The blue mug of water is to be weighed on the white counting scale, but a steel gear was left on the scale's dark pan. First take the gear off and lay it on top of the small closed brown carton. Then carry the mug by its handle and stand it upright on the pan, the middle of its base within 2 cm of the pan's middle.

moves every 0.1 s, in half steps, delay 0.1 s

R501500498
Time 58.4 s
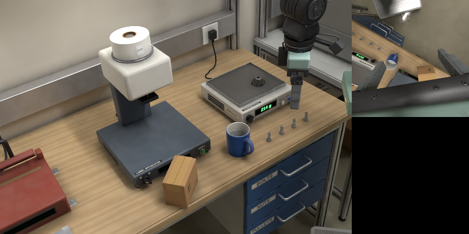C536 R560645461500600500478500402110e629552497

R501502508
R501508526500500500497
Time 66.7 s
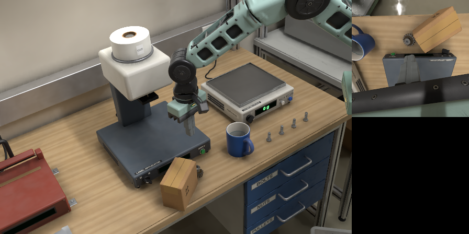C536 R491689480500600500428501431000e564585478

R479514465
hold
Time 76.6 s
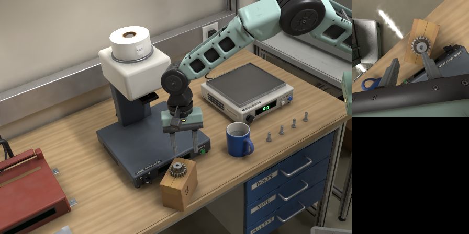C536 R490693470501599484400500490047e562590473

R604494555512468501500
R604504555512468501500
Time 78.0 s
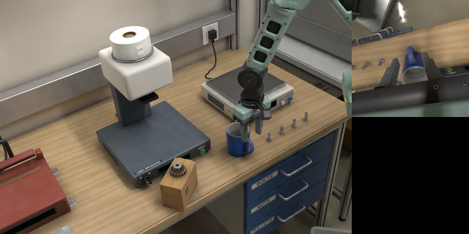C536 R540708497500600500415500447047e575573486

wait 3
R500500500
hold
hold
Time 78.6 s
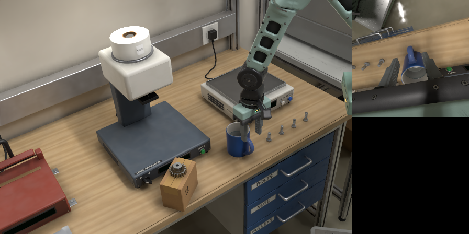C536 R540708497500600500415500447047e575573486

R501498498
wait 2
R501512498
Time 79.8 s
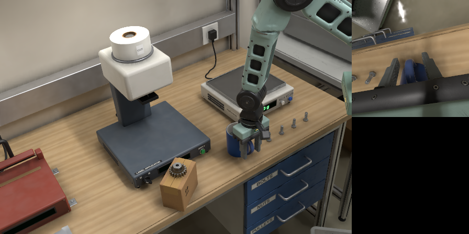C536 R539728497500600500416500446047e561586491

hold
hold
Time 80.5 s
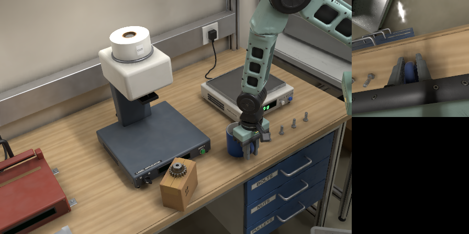C536 R540729497500600500416500446013e559588492

hold
hold
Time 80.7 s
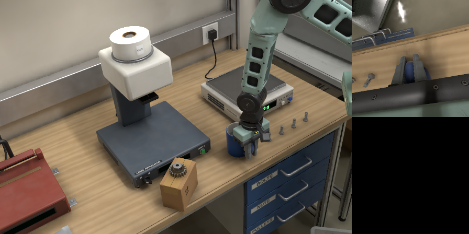C536 R540729497500600500416500447014e559588492

hold
hold
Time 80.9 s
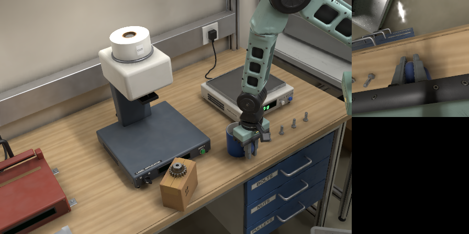C536 R540729497500600500415500447014e559588492

hold
R501486498
R500472500
R499452502
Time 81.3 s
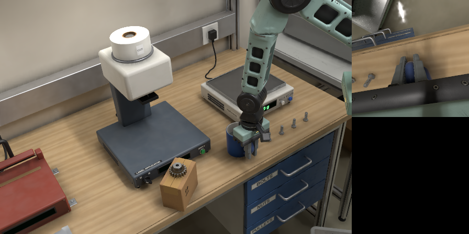C536 R540729496500600499416500446014e559587492

R502438504
R505426514
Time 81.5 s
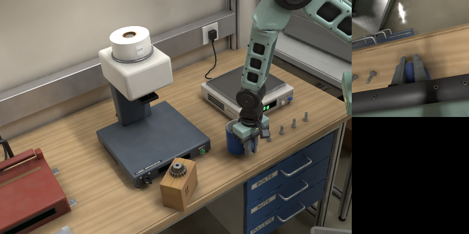C536 R540725497501600499416500447014e562584491

R509424529
R515426551
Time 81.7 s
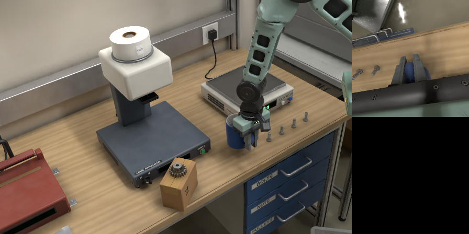C536 R540718498500600499416500446014e567579490

R519430569
R521434583
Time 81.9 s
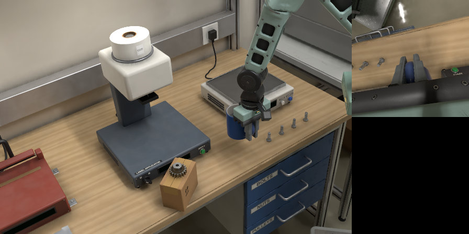C536 R541711502500600499416500446014e573574491

R523440587
R522450591
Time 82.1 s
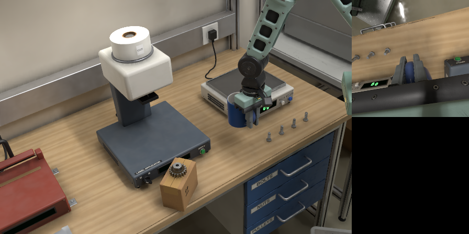C536 R543705510500600499416500446014e578570496

R521456595
R522464598
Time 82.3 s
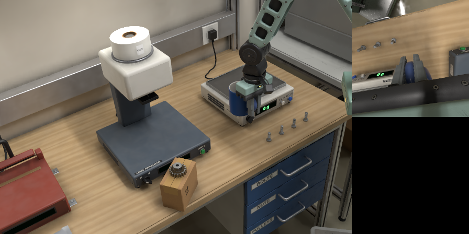C536 R545700519500600499416500446014e582567500

R523470599
R523478599
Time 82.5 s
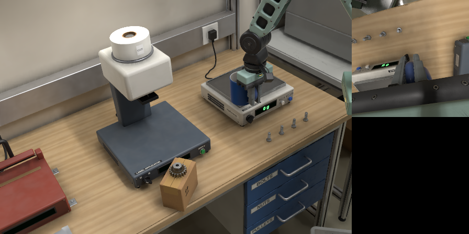C536 R547696529500600499416500446014e585565505

R524484602
R524492602
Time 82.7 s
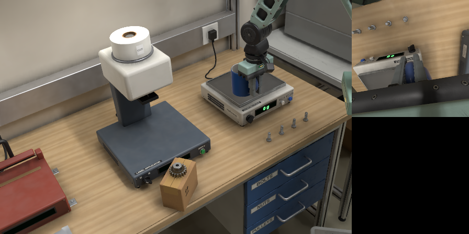C536 R550694539500600499416500446014e586565510

R524498602
R522506598
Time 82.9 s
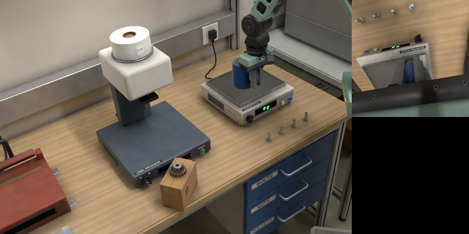C536 R552694549500600499416500446014e586565515

R521516593e481522553
R518526573e479526549
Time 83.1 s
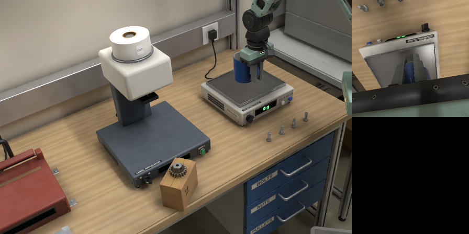C536 R554695559500600499416500446014e586567521

R515532554
R507530530
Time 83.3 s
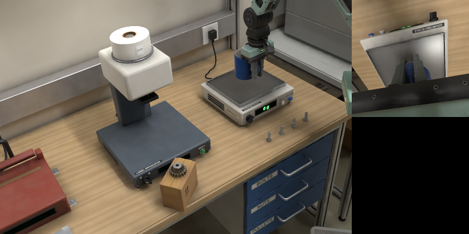C536 R556698567501600499416500446014e583570526

R505524514
R502512504
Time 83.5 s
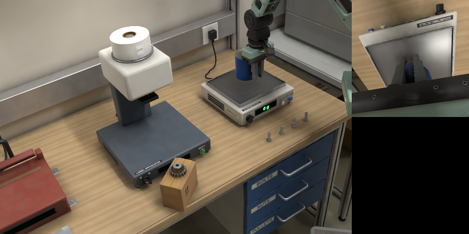C536 R557701571501600499416500446014e581572530

hold
hold
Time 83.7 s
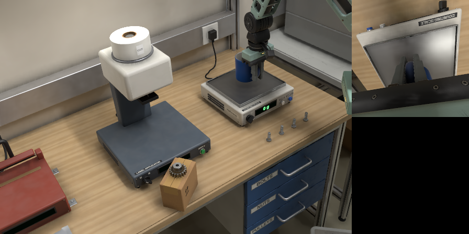C536 R557703572501600499416500446014e581574531

hold
hold
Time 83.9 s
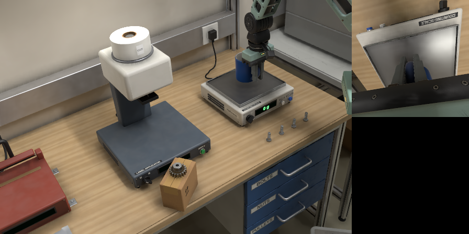C536 R557704572501600499416500446014e581574532

R501494498503500502500
R500494497
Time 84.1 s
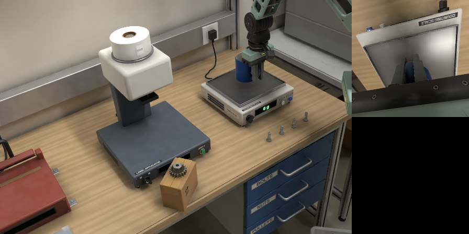C536 R557704572501600499416500446014e581574531

hold
hold
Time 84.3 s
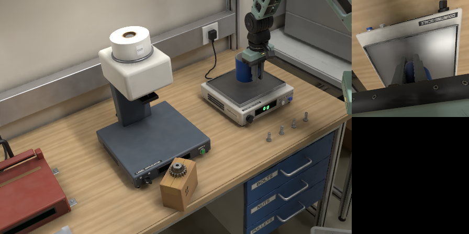C536 R557703572500600500416500446014e581573531

hold
R501504498
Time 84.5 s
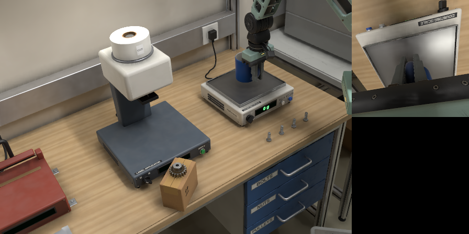C536 R557703571500600500416500446014e581573531

R503514500
R503520500
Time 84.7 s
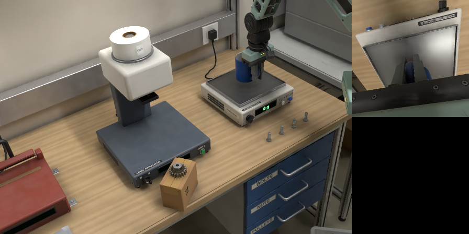C536 R557704572500600500416500446014e580574531

R503518500
R500514500
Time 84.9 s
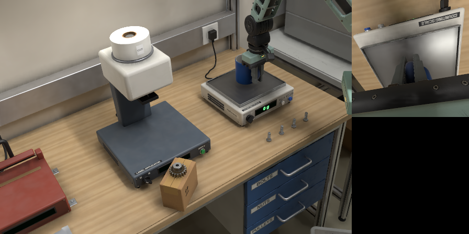C536 R557706572500600500416500446014e579575533

R500512500500500500540
R501506498500500500540
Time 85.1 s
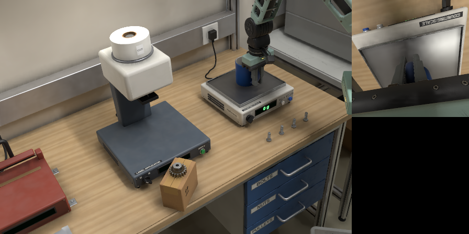C536 R557708572500600500416500446014e579576534

R503500500502500501540
R502498497502500501539
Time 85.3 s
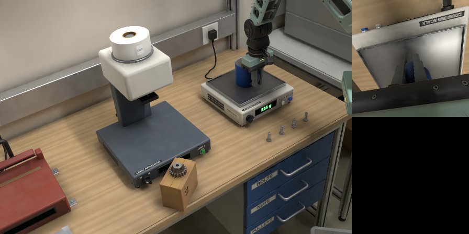C536 R557709572500600499416500446026e578577535

hold
hold
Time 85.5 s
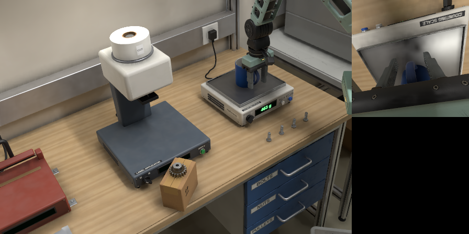C536 R557709572500600500416500446054e578577535

hold
hold
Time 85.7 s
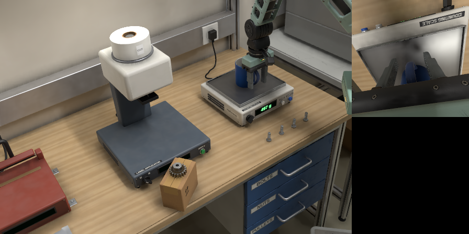C536 R557710572500600500416500446054e578577535

hold
hold
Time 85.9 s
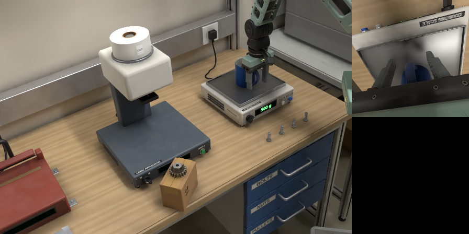C536 R557710572500600500416500446065e578577535

R504484495
R506468492
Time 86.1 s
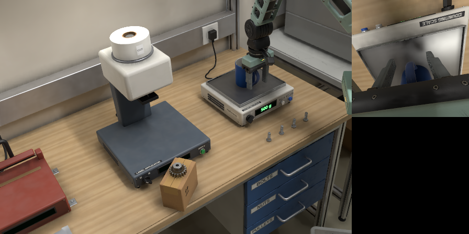C536 R557710572500600500416500446065e578577535

R512442484
R516422475
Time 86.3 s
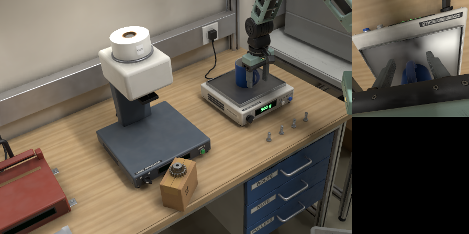C536 R557707571500600500416500446065e579575533

R523406465
R528404456
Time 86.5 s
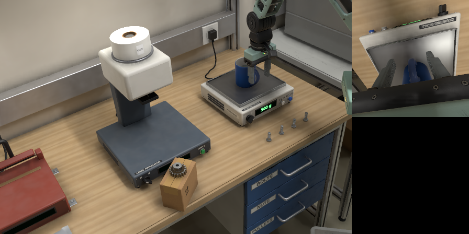C536 R559700569500600500416500446065e584570528

R531412451
R531422451
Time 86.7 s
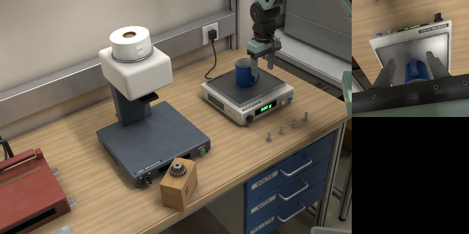C536 R561690565500600500416500446065e591564522

R526440462
R517458473
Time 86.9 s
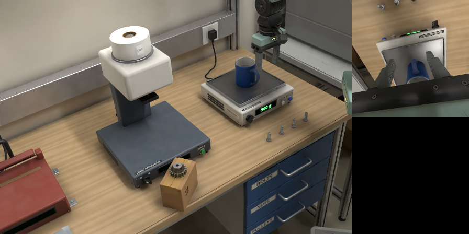C536 R564682560500600500416500446065e599559516

R509478484
hold
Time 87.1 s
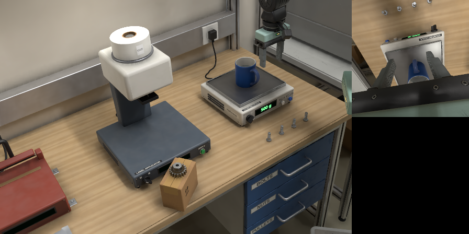C536 R566678558500600500416500446065e604557513

hold
hold
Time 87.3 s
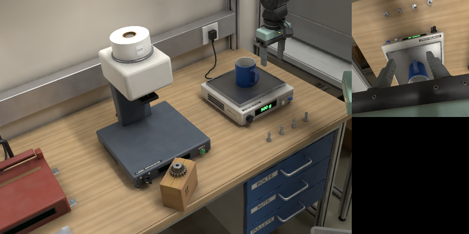C536 R566677557500600500416500446065e605556513

hold
hold
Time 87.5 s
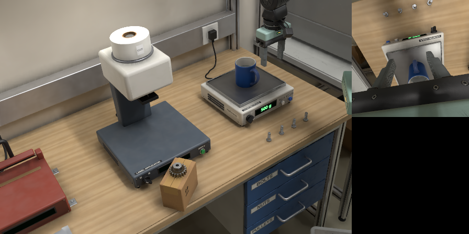C536 R566677557500600500416500446065e605556513

hold
hold
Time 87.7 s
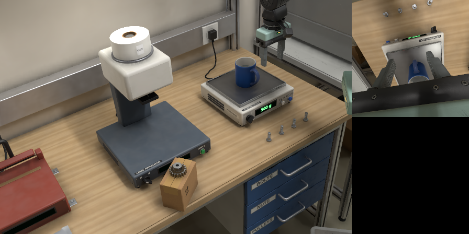C536 R566677557500600500416500446065e605556513

hold
hold
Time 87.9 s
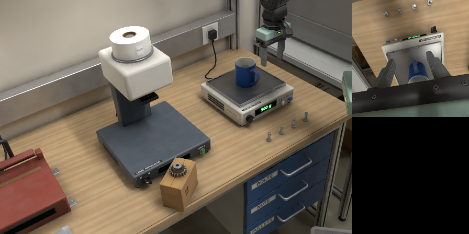C536 R566677557500600500416500446065e605556513

done
